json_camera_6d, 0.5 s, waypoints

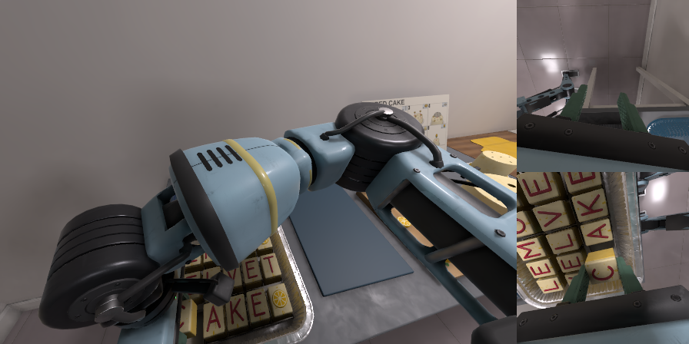R -127 237 279, 0 78 62, 23 61 -76, 43. L -415 195 229, 0 78 63, 1 -63 78, 50. Base. Head -10 38. Camera 454, 0 -78 -62
{"right": {"position": [-0.127, 0.237, 0.279], "rotation": [0.973, -0.145, 0.180, 0.231, 0.607, -0.760], "gripper": 0.043}, "left": {"position": [-0.415, 0.195, 0.229], "rotation": [-1.000, -0.005, 0.012, 0.012, -0.627, 0.779], "gripper": 0.050}, "base": [0.000, 0.000, 0.000], "head": [-0.182, 0.669]}

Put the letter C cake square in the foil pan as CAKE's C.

{"right": {"position": [-0.126, 0.254, 0.292], "rotation": [0.974, -0.142, 0.178, 0.228, 0.608, -0.761], "gripper": 0.043}, "left": {"position": [-0.415, 0.195, 0.229], "rotation": [-1.000, -0.005, 0.012, 0.012, -0.627, 0.779], "gripper": 0.050}, "base": [0.000, 0.000, 0.000], "head": [-0.182, 0.669]}
